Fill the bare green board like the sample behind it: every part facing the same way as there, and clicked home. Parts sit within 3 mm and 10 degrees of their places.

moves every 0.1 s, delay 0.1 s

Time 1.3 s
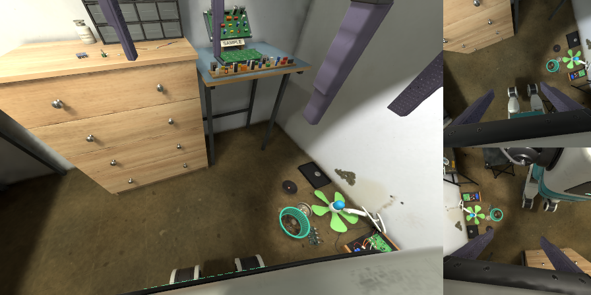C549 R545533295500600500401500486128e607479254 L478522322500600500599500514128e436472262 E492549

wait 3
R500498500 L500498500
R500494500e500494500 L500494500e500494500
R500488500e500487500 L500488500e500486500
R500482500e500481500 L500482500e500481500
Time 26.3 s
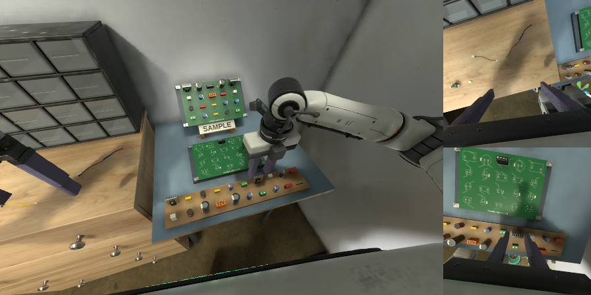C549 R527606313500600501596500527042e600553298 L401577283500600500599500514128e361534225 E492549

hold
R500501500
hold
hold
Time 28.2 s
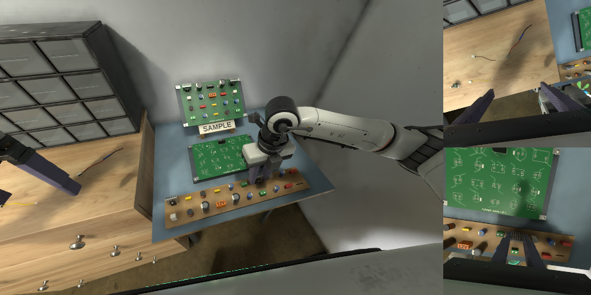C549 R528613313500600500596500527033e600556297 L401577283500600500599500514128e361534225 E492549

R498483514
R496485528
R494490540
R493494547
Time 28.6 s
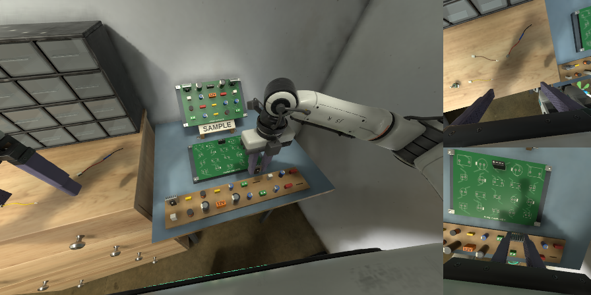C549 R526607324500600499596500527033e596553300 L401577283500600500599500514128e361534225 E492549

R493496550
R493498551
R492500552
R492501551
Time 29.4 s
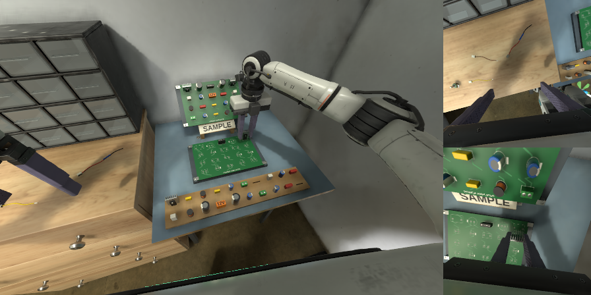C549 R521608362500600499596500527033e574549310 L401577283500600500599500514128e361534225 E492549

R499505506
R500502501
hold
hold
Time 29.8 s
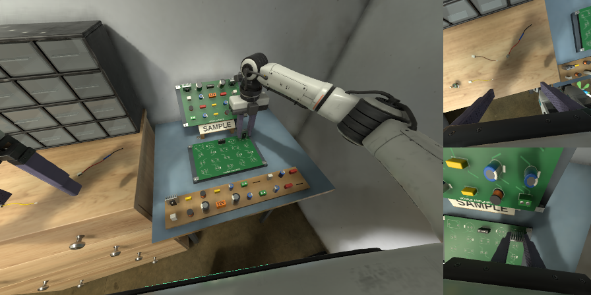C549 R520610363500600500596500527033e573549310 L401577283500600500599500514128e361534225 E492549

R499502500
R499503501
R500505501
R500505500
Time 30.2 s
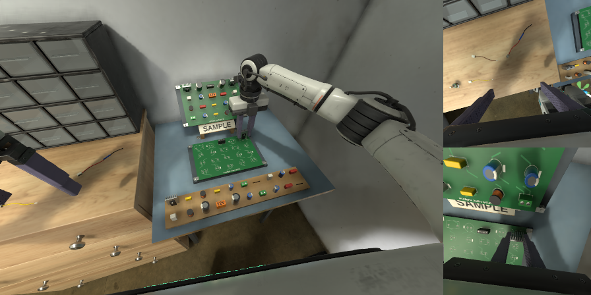C549 R520611363500600500596500527033e572549310 L401577283500600500599500514128e361534225 E492549

R500504500
hold
hold
R500507500
R500512500
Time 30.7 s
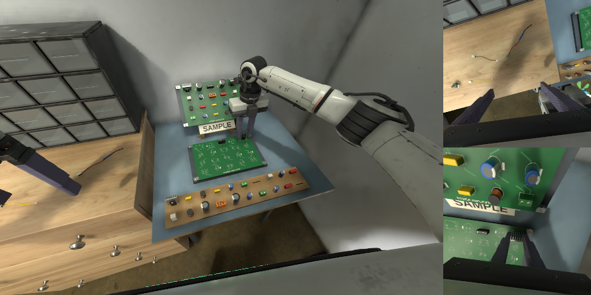C549 R520612364500600500596500527033e572550310 L401577283500600500599500514128e361535225 E492549

R500513500
R500512500
R500505500
R500499500
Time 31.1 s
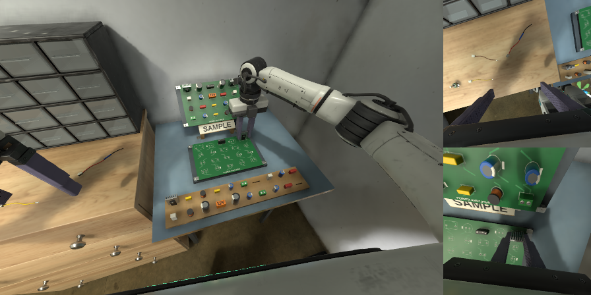C549 R520612364500600500596500527033e572550310 L401577283500600500599500514128e361535225 E492549

R500498500
hold
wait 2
R499497500500500500510
hold
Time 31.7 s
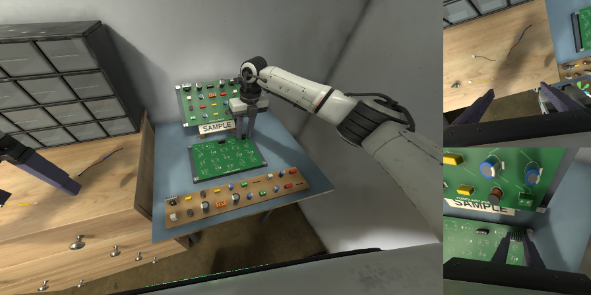C549 R520612363500600500596500527033e573550310 L401577283500600500599500514128e361534225 E492549

hold
hold
R501500500
R501494500
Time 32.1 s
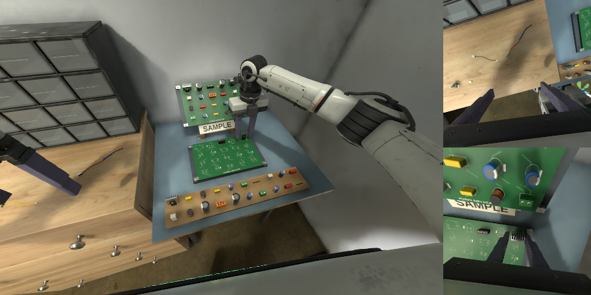C549 R520611364500600500596500527043e573550310 L401577283500600500599500514128e361534225 E492549

R500485499
R499475495
R498469489500500500491
R496474474
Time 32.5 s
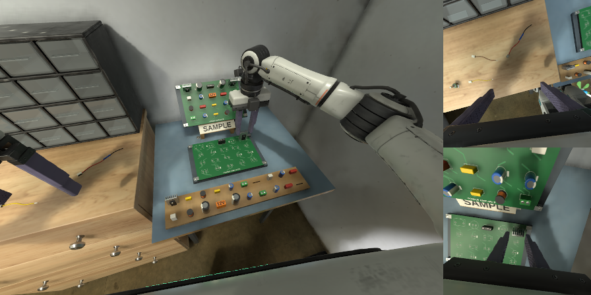C549 R520601361500600500596500527043e574545310 L401577283500600500599500514128e361534225 E492549

R493485458
R492494451e520495495
R491500449e518493495
R491504448e511502496
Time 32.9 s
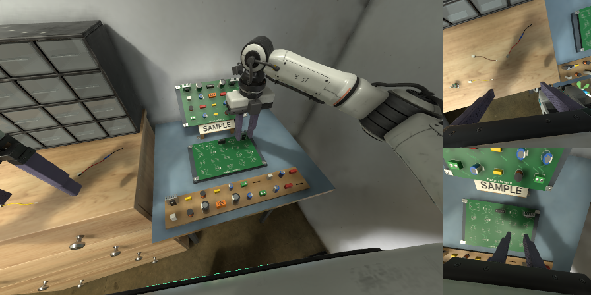C549 R516597342500600502596500527034e583544308 L401577283500600500599500514128e361534225 E492549

R490506448e509507496
R490508449
R491509449
R491510449e501498500
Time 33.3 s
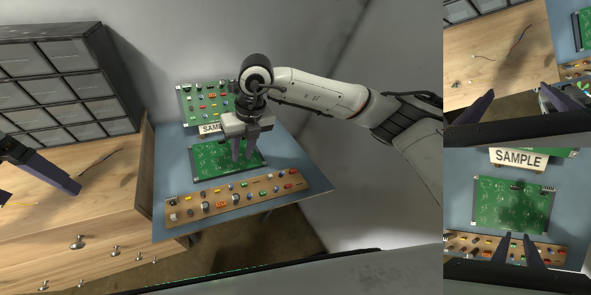C549 R512600319500600501596500527034e585547307 L401577283500600500599500514128e361535225 E492549

R491511450e496495502
R492511455
R493510462
R495508473
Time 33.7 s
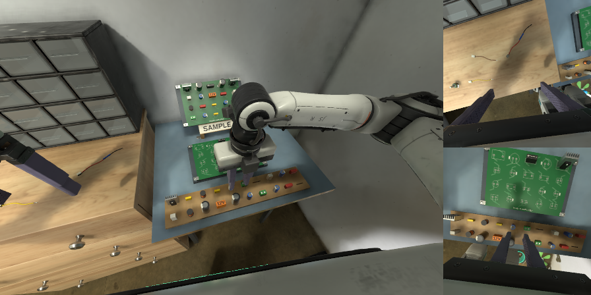C549 R509604300500600501596500527034e583546308 L401576283500600500599500514128e361534225 E492549

R496506484
R498504492
hold
hold
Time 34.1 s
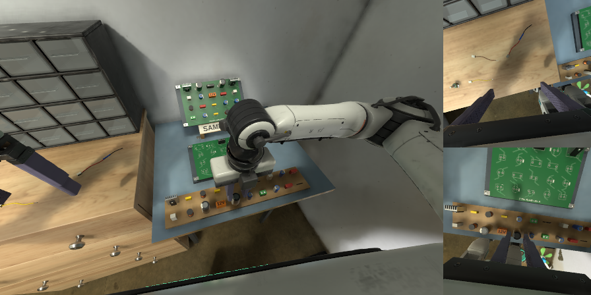C549 R508606295500600500596500527034e582548308 L401576283500600500599500514128e361534225 E492549

hold
R500508501
R500517501
R500519501
R500516500500500500466
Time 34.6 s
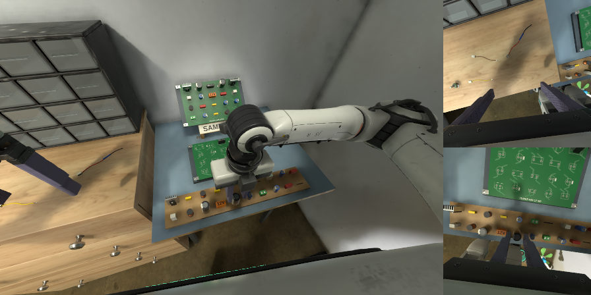C549 R508610296500600500596500527034e582551307 L401576283500600500599500514128e361534225 E492549

R499510500
R500504501
R500501500
hold
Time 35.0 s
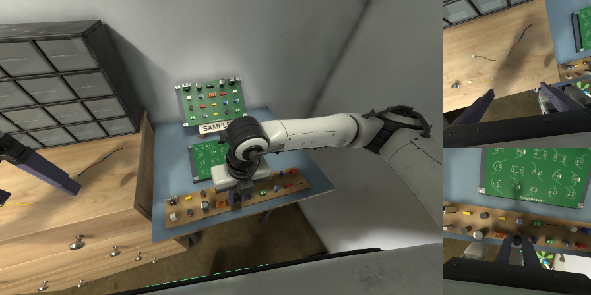C549 R508614296500600500596500527024e582552307 L401576283500600500599500514128e361534225 E492549

hold
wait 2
R500493500
R500484502
R500476512
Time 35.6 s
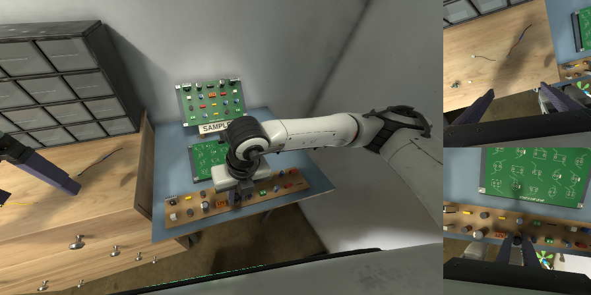C549 R508612296500600500596500527024e582550307 L401576283500600500599500514128e361534225 E492549

R500474523
R501480538
R501490548
R500497553
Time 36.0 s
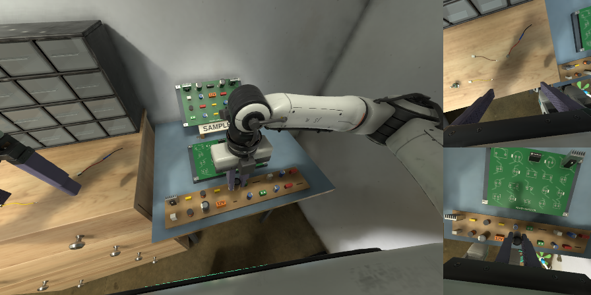C549 R508602309500600499596500527024e583545308 L401576283500600500599500514128e361534225 E492549

R500501554
R501504554
R501506554
R500507554
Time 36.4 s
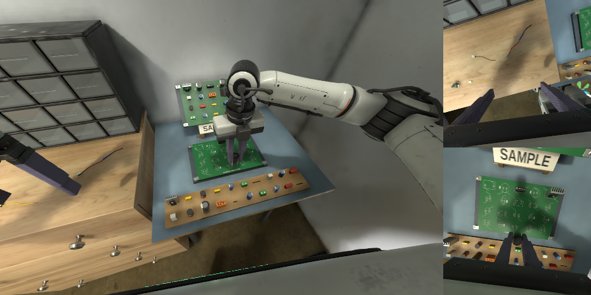C549 R509603332500600499596500527024e578545309 L401576283500600500599500514128e361534225 E492549

R500509553
R500510549
R500509542
R500508530
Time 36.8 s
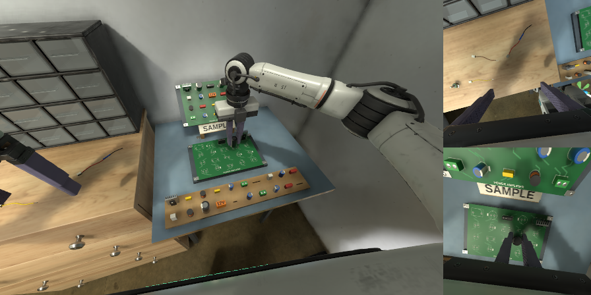C549 R509607353500600498596501527024e569544311 L401576283500600500599500514128e361534225 E492549

R500507518
R500504508
hold
hold
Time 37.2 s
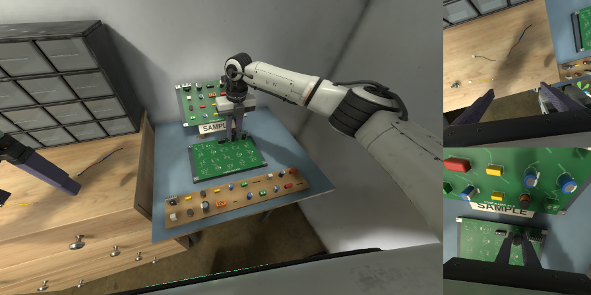C549 R509609360500600500596500527024e566544312 L401576283500600500599500514128e361534225 E492549

R500502500
R500504501
R500506501
R499506500
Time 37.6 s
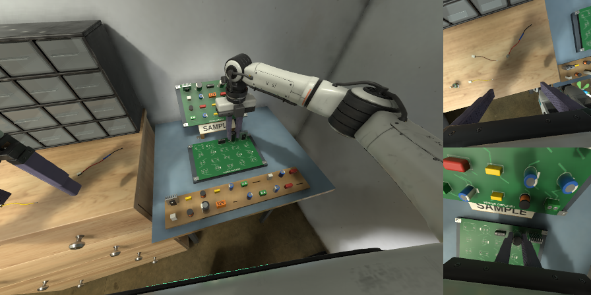C549 R509610361500600500596500527024e566545312 L401576283500600500599500514128e361534225 E492549

hold
R500501500
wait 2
R500507500
R500512500
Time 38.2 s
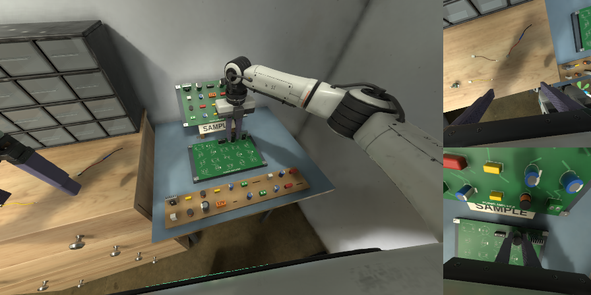C549 R509611361500600500596500527024e566545312 L401576283500600500599500514128e361534225 E492549

R500513500
R500512500
R500505500
R500499500
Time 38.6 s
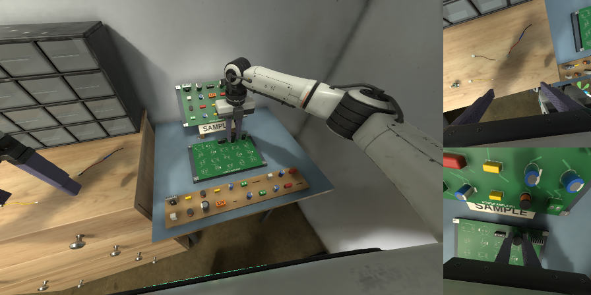C549 R509611361500600500596500527024e565546312 L401577283500600500599500514128e361535226 E492549

R500498500
hold
hold
hold
R500498500500500500510
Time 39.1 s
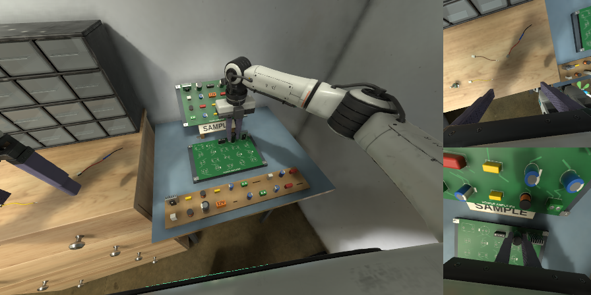C549 R509611360500600500596500527024e566545311 L401576283500600500599500514128e361534225 E492549

R500498500500500500509
hold
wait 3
R500499500
R500492500
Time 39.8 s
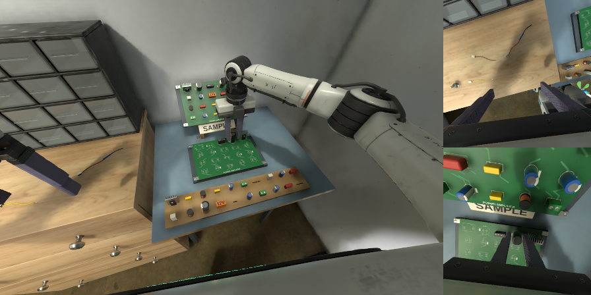C549 R509611360500600500596500527033e566545312 L401576283500600500599500514128e361534225 E492549

R499483499
R499471496
R497464490
R491472473
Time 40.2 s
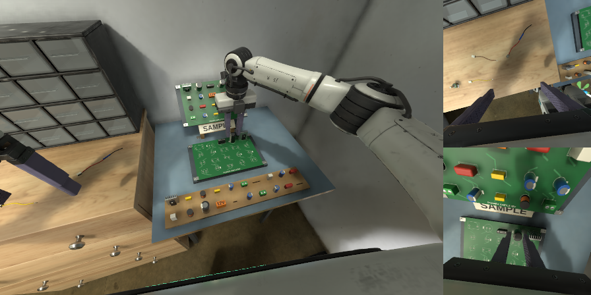C549 R508601359500600500596500527033e567540312 L401576283500600500599500514128e361534225 E492549

R486486456
R484496448
R483501446
R482504446
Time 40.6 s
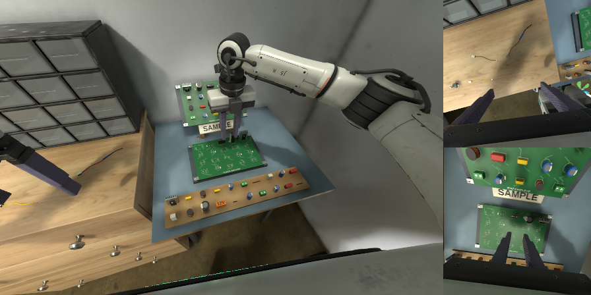C549 R502595340500600501596500527033e571540311 L401576283500600500599500514128e361534225 E492549

R482505446
R482507446
R482508446
R482510447
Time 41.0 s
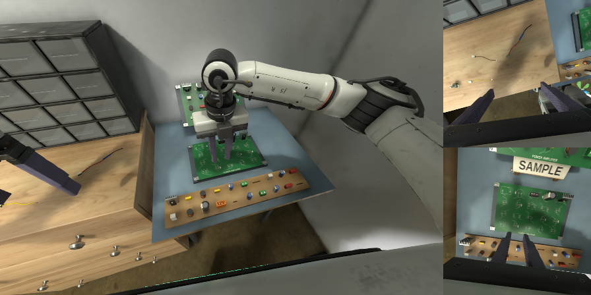C549 R494597317500600501596500527033e568543312 L401576283500600500599500514128e361534225 E492549

R483511448
R485512453
R487512460
R490511472
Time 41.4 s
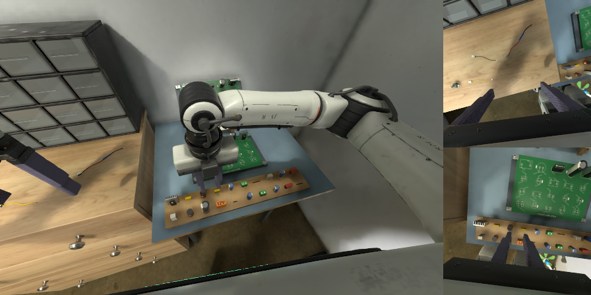C549 R488602296500600501596500527033e559547312 L401576283500600500599500514128e361534225 E492549

R494510484
R498506493
hold
hold
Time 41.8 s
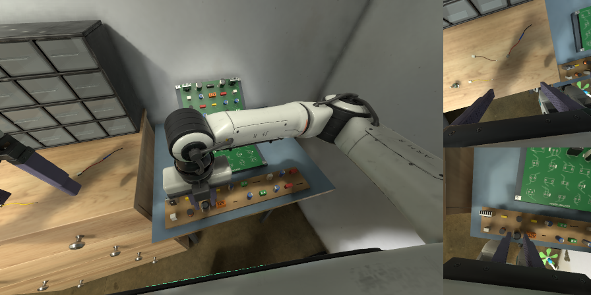C549 R485606289500600500596500527033e556548312 L401576283500600500599500514128e361534225 E492549

hold
R500509501
R500517501
R500519500
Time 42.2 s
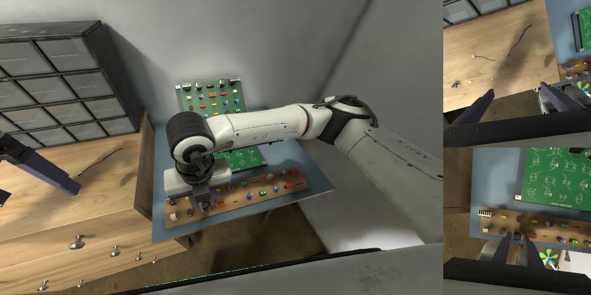C549 R485609290500600500596500527033e557550311 L401576283500600500599500514128e361534225 E492549

R500517500500500500468
R500510500
R500504500
hold
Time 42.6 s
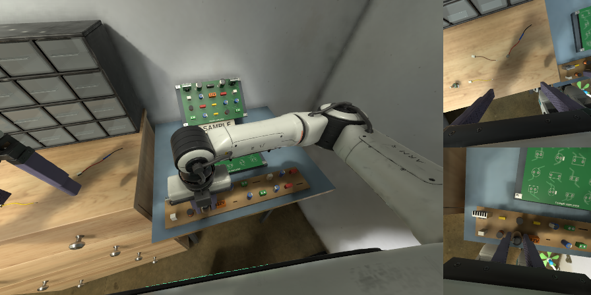C549 R485614290500600500596500527031e557553311 L401576283500600500599500514128e361534225 E492549

hold
hold
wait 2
R500492500
R500484502
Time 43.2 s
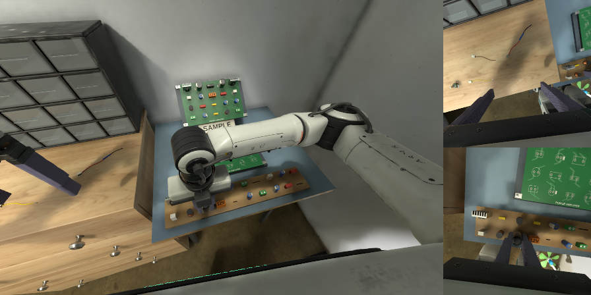C549 R485613290500600500596500527024e557552311 L401576283500600500599500514128e361534225 E492549

R499477511
R500474523
R501480538
R500490549
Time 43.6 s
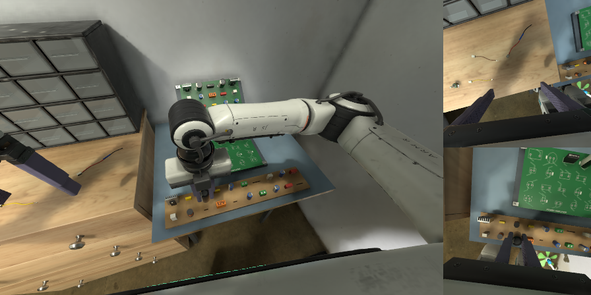C549 R485603299500600500596500527024e559546312 L401576283500600500599500514128e361534225 E492549

R500497553
R500501554
R500504554
R500506554
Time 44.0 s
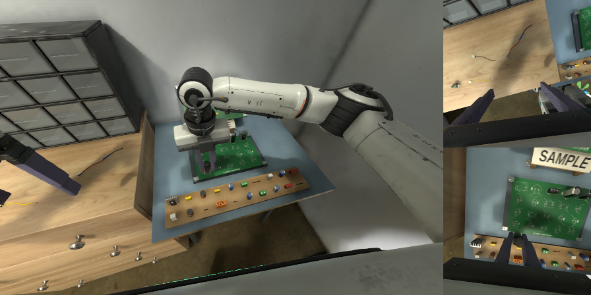C549 R485603323500600499596500527024e559544312 L401576283500600500599500514128e361534225 E492549

R500508553
R500509552
R500509548
R500509541
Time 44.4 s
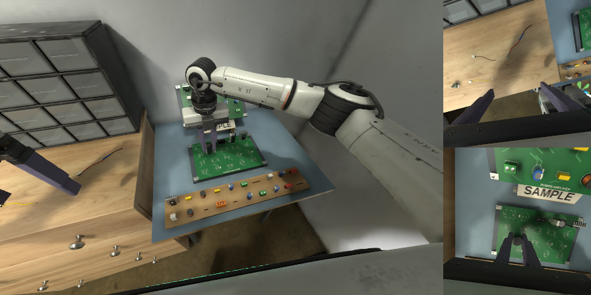C549 R486607345500600498596500527024e553544312 L401576283500600500599500514128e361534225 E492549

R499508529
R499506518
R500504509
hold
